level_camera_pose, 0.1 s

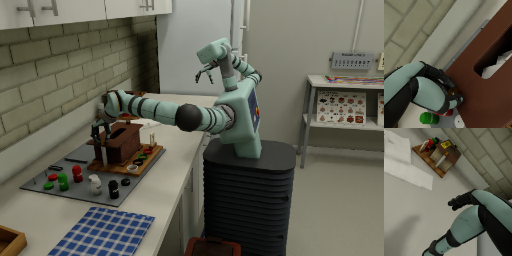R 74 446 1844, 0 100 0, -95 0 30, 81, tips 13 -10 103, 18 89 104, 3 90 105. L -362 498 1085, -1 100 -1, 95 0 -31, 12, tips 20 -28 103, 21 -54 105, 3 -50 104. Base. Camera 640, 0 38 93, 100 1 0
R519612711500600500405500530081t500500500i500500500m500500500 L410625521499600499595500469012t500500500i500500500m500500500 B500500500

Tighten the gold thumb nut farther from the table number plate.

L410625522500600500595500468015t500502500i500499500m501498500
